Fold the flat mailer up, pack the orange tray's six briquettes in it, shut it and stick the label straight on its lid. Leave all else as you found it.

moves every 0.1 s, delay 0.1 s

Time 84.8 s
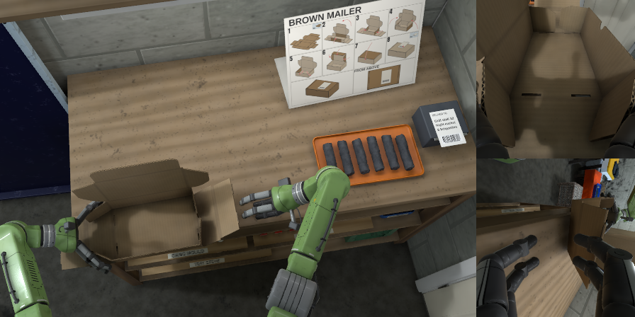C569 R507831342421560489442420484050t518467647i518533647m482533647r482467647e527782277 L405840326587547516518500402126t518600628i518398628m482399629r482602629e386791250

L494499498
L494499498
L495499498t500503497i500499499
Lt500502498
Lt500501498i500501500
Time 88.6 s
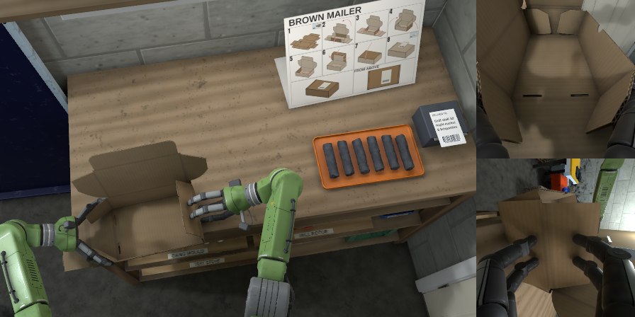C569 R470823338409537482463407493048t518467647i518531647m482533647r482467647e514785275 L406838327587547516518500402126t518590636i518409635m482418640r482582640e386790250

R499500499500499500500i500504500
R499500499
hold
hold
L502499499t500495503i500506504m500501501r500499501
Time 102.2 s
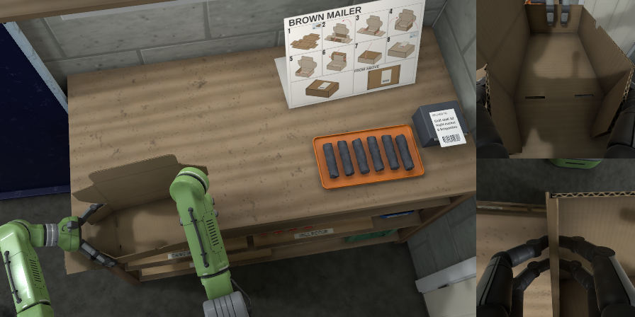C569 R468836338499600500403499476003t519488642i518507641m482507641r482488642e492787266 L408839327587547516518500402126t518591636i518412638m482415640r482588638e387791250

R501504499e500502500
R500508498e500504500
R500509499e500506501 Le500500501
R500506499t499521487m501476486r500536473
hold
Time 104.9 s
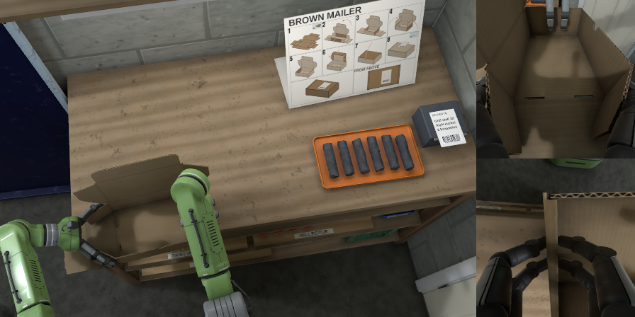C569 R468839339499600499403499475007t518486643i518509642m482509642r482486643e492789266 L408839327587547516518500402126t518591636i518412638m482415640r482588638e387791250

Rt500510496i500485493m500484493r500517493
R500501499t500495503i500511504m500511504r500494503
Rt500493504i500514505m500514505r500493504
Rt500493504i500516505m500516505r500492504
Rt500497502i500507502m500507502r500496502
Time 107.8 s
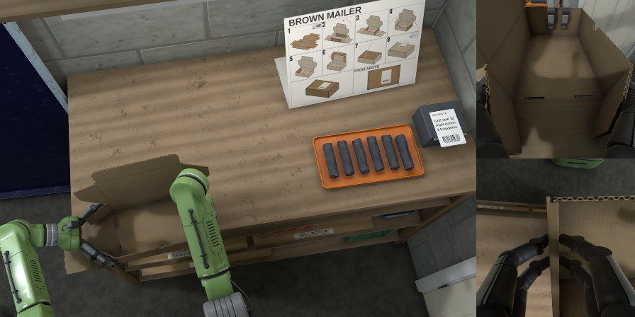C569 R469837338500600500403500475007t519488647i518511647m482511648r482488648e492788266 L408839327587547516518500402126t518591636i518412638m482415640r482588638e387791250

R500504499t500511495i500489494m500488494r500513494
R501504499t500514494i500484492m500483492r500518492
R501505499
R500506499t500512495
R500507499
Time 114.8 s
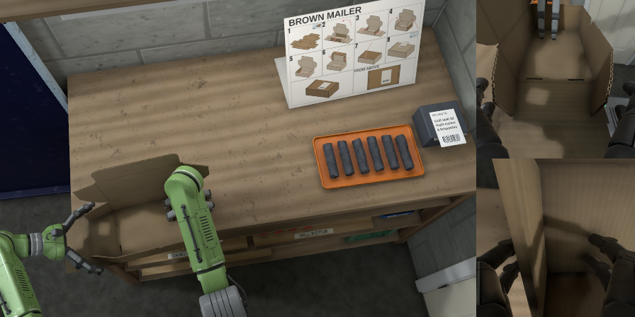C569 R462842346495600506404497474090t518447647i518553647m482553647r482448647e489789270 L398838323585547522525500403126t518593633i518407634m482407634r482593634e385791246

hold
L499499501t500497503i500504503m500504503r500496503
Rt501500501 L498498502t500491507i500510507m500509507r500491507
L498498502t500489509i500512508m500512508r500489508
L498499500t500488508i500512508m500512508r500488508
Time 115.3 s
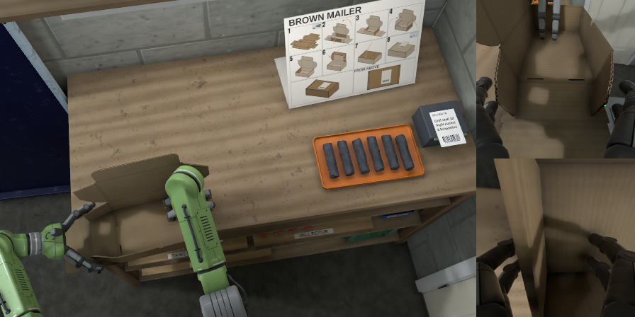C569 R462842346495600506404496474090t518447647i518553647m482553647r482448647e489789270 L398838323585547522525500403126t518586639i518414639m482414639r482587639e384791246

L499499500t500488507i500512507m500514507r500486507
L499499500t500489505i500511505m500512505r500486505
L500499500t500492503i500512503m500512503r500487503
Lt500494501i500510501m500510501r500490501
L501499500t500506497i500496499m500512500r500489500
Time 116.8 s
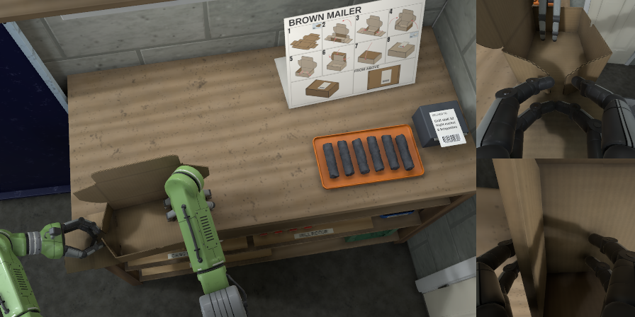C569 R462842346495600506404497474089t518448646i518553646m482553647r482448647e489790270 L398837323585547522525500403017t518526647i518493640m482494639r482506639e384790246

Lt500519501i500465508m500466508r500534508
Lt500518501i500467506m500473503r500527503
Rt501500500 Lt500482499i500506501m500516499r500484499
Lt500476499m500529497r500471497
R502512495 Lm500529497r500471497
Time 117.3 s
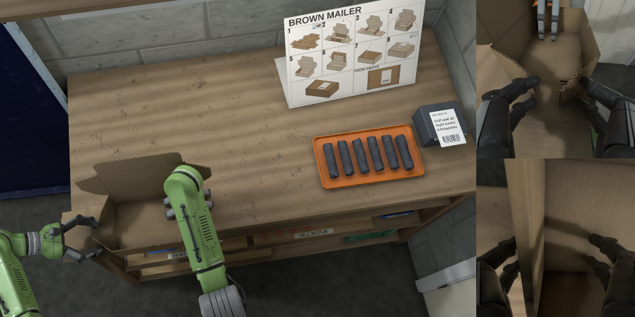C569 R461842346495600507403497475091t519447647i518553646m482553647r482448647e489790270 L398837323585547522525500403030t518526647i518480646m482478647r482522647e384791246

Ri500499502 L505499501t500495500i500504500m500510499r500490499
L513499502t501512501i500486502m500486502r500514502
L520500504t501528501i500468502m500465503r500535503
L524500505t501532500i500465501m500460501r500540501
L525500506t500527499i500473499m500470499r500530499
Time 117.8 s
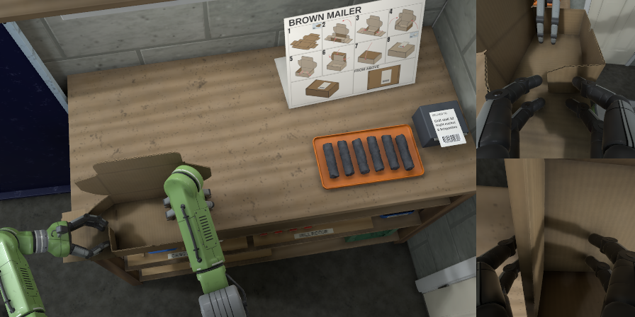C569 R461842346495600506403497475091t519447647i518553646m482553647r482448647e489790270 L404837325585547522525500403064t518541647i518461648m482463649r482537649e387791245

Rt499501500 L526500506t500520498
L526500506t500514498
L526500506t500510498
L524500505t500506499
L523500504t500502500r500502500
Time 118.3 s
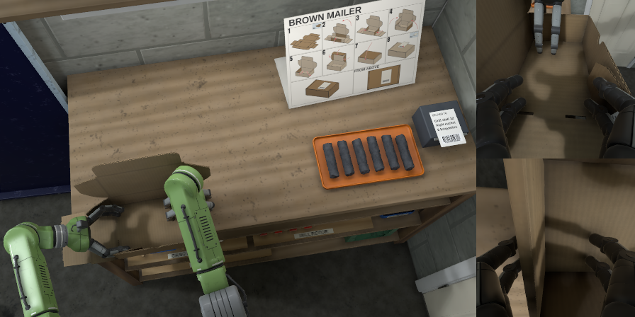C569 R461842346495600506403497475091t518447647i518554646m482553647r482448647e489790270 L416837328585548521524500403096t518559645i518447646m482448647r482551647e391793245

Ri500498503 L518501503t500501500
L511501501t500499500
Ri500497503 L505501500t500499500r500503499
Rt501500500i500497502 Lt500498500r500504499
Lt500498500
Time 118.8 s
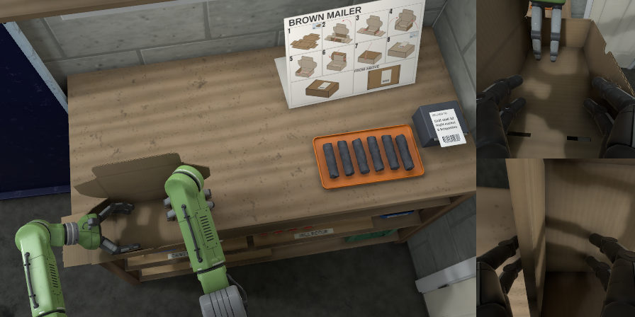C569 R462842346495600506403496474091t518447647i518554647m482553647r482448647e489790270 L422837329585547521524500403095t518558646i518447646m482447647r482550647e394793245

Lt500497501r500505499
Ri500497502 L496501498t500496501r500506499
Ri500496502 L485501495
L474501493r500507499
L465500491
Ri500496501 L462500490r500506499
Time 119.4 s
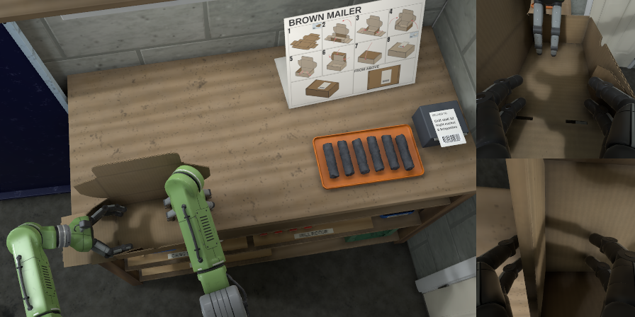C569 R462842346495600506403496474091t519447647i518554647m482553647r482448647e489790270 L415837327585547522525500403090t518553647i518447646m482447647r482552647e392793245

Ri500495501 L462499490501501500500r500503500
Rt499500500 L462495487507503501500r500498500
L460488481516507502500r500496501
L462484478520509503500
R502512497 L469485481519508503500
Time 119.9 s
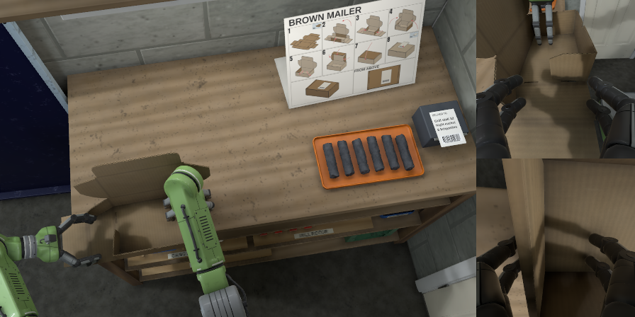C569 R461842346495600506403497475091t518447647i518554646m482553647r482448647e489790270 L394834320586545524519515403090t518553647i518447646m482447647r482555646e384791244

L480490487514506503500r500499500
Ri500495502 L491496494
R502513497
hold
Rt500501500
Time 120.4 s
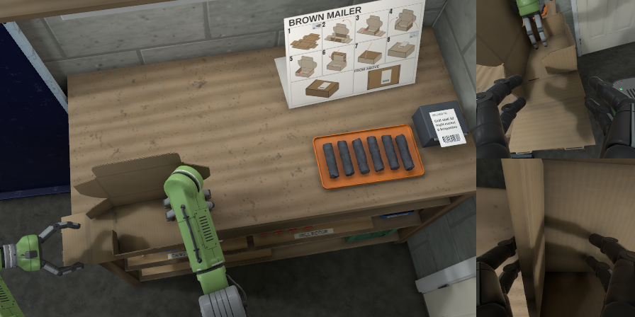C569 R461842346495600506403497475091t518447647i518554646m482553647r482448647e489790270 L387830315586544525512531406090t518553647i518447646m482447647r482553647e381789241

hold
Rt501501500
L502500501
Ri500494503
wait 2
L496505511494499499500
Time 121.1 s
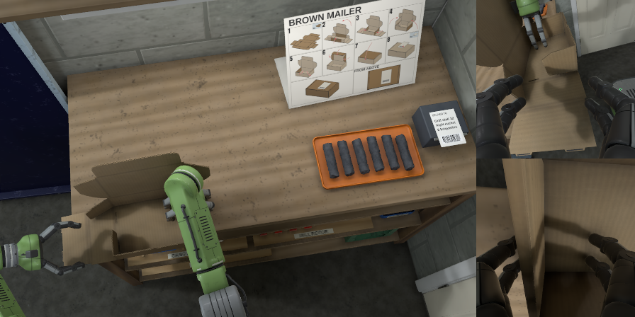C569 R461842346495600506403497474091t519447646i518554646m482553647r482448647e489789270 L387830315586544525512531406090t518553647i518447646m482447647r482553647e381789241

L491510522487497498500
L487514532482496498500
L488515534480495498500
Rt499501500 L498511527484496499500
Re498505495 L510506517491497501500e502506513
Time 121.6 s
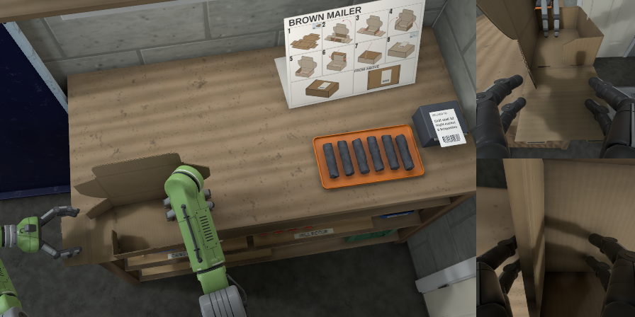C569 R461842346495600506403496474091t519447646i518554647m482553647r482448647e489790270 L382836328587545518517505402090t518553647i518447646m482447647r482553647e372784256

Ri500494502 L524503509e516516497
R503512497e498508496 L532501503499499501500e521516490
Rt500501501 L530499497e520512486
L524501491
R502513497t500500501 L521500490
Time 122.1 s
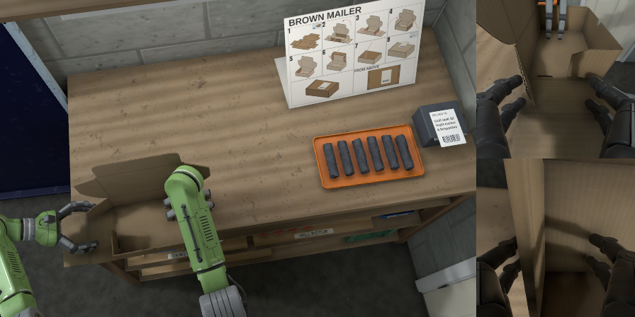C569 R461842346495600506403497474090t518448647i518554647m482553647r482448647e489790270 L394837330586547517519500402090t518553647i518447646m482447647r482553647e378788256

Ri500493502 L522501492
L524500498
L525500503
Rt501500500 L527500505i500501501
L527501505
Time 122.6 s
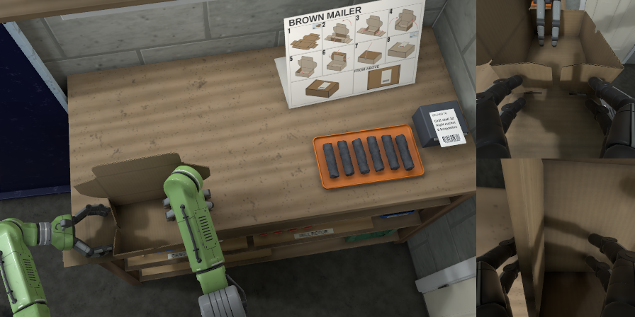C569 R461842346495600506403497474090t518447647i518553646m482553647r482448647e489789270 L405837328586547517519500402091t518553647i518446646m482447647r482553647e385792250

Rt501500499 L527501505i500501501
L526500505
L525500505
L522500505
Rt500499500 L514500503t500501500i500499499
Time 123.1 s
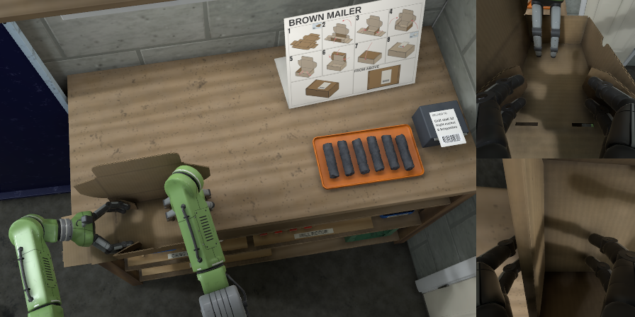C569 R461842346495600506403496474090t519447646i518553646m482553647r482448647e489789270 L420837331587547517519500402088t518553647i518448647m482447647r482553647e392794249

L506500501
Rt499499500 Li500498499
Ri500493502
hold
L499500501i500498500
Rt500500501 L489500499
L478500496i500498500
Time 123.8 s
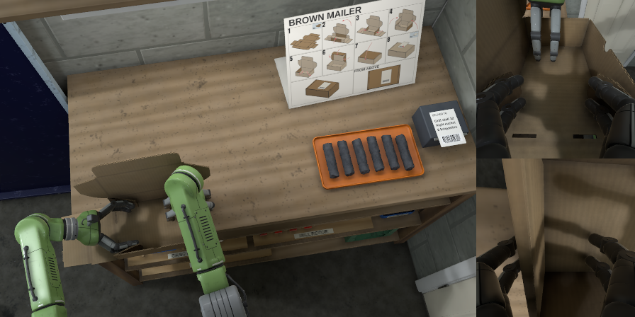C569 R461842346495600506403497475091t518447646i518553646m482553647r482448647e489789270 L421837331587547517519500402089t518553647i518448647m482447647r482553647e393795249

L468501494i500498500
L464500493
Ri500492503 L462499493501500500500
L462497491503501501500
L460492486511505502500i500501500
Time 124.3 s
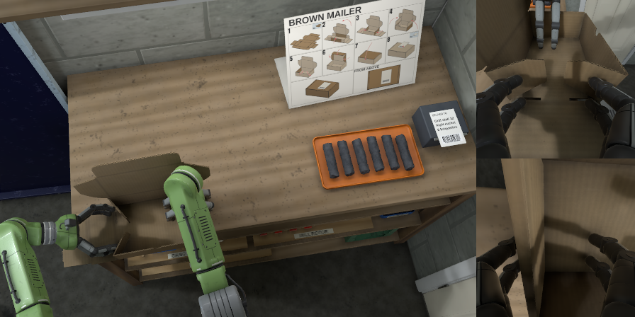C569 R461842346495600506403497474091t518447647i518553646m482553647r482448647e489789270 L405837328587547517519501402091t518553647i518446647m482447647r482553647e386792250

L460485481520508502500
Ri500492502 L465485481521509502500
L475488485516507502500
L487493493509505501500
L496498498
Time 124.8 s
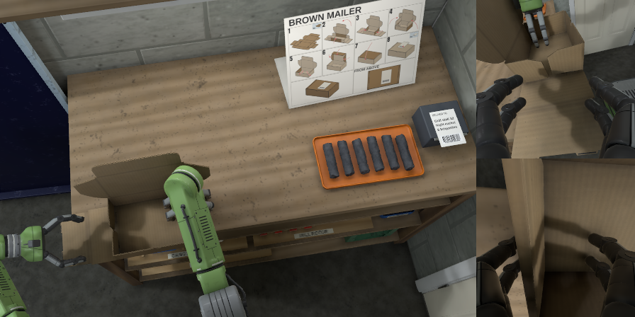C569 R461842346495600506403497474090t518447647i518553647m482553647r482448647e489789270 L386831319587544521509528404091t518553647i518447647m482447647r482553647e378790247

Rt500500499
hold
L501500499501500501500t500497500i500503500m500503500r500497500
L496501493507501502500t500491500i500508500m500508500r500492500
L490502484515502503500t500488500i500512500m500512500r500488500
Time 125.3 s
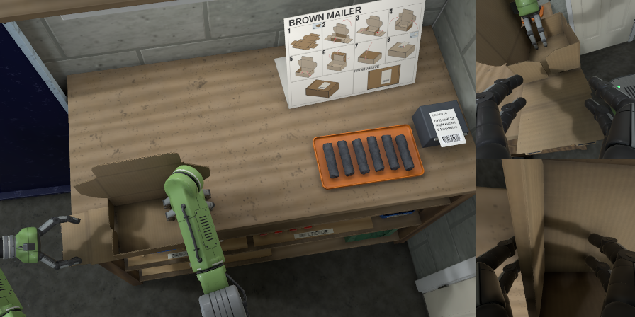C569 R461842346495600506403496474091t518447646i518553646m482553647r482448647e489789270 L385830319587544520506531405090t518553647i518447647m482448647r482553647e377789247

L483504475524504504500t500490500i500512500m500512500r500488500
L479506469530505506500t500494500i500512500m500512500r500488500
Rt500501501 L477507467532505507500t500496500i500505500m500505500r500495500
L477507466533505507500t500496500i500505500m500505500r500495500
L478508468532506506500t500496500i500504500m500504500r500496500
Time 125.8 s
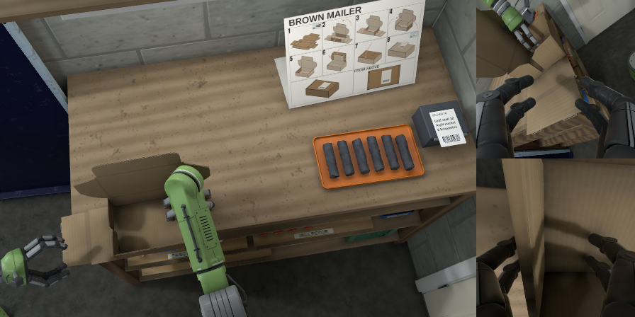C569 R461842346495600506403496474091t518447646i518553646m482553647r482448647e489789270 L376832306585540534497568427061t518540647i518463647m482463647r482537647e379796234

L479513472530506506500t500495500i500504500
L484524484526506506500t500499500i500502500m500502500r500498500e488506496
L488536495522507505500t500493499i500510498m500510498r500490498
R503513497499501496500 L492545505518507505500t500498500i500501500m500501500r500499500
R503513498498501496500 L495547510515507505500t500494499i500507499m500507499r500493499
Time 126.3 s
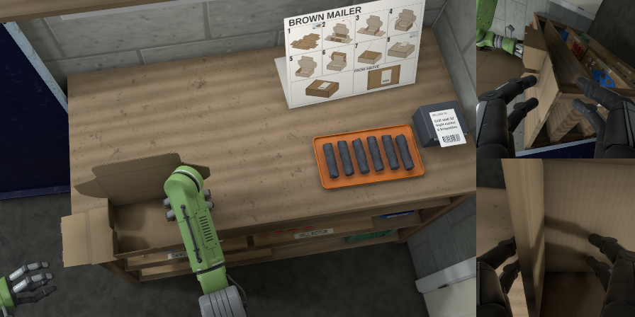C569 R461842346495600506403497475090t518447647i518553647m482553647r482448647e489789271 L366844295586528542482595473047t518533646i518470646m482470646r482530646e372802231

R502513498497500496500t501501500 L504537512511505505500t500501501i500496501m500496501r500504501
R503512498497500496500 L513523512506503504500t500501500
R503512497497500496500 L523510511502501503500
R503512497497501496500r500499500 L526497511
R503512497497501496500t499500500 L520484507
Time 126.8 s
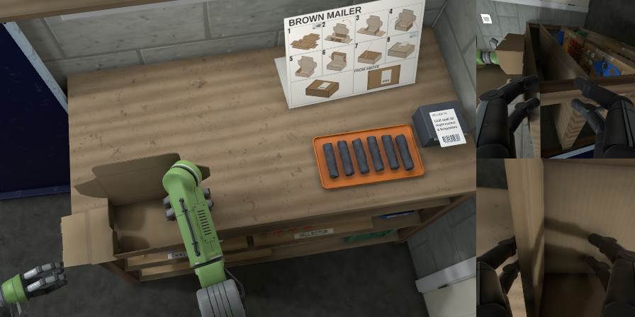C569 R461842346497600500403497474089t519447647i518553647m482553647r482448647e488787274 L370858300588527540476596489049t518533646i518468647m482468647r482532647e371806235

R503512497496500497500 L510472504499500502500
R503512497496500497500 L506465503499503504500
R503512497496500497500i500494501 L508462504499507507500
R504512497497500497500 L510462506501510509500m500498500
Ri500495500m500501501 L512463509503512511500
